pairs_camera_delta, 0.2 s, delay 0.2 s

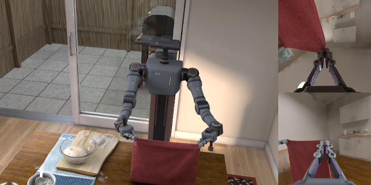R -24 254 1733, 41 20 -89, -89 29 -35, 2. L 330 287 1693, -61 29 -73, 78 11 -61, 2. Camera 1376, 4 -89 -46

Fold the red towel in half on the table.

R: position x=+0 y=+0 z=+0 rotation rx=+0.0 ry=+0.1 rz=+0.0 grip=-2 | L: position x=+0 y=+0 z=+0 rotation rx=+0.0 ry=-0.1 rz=+0.0 grip=-2
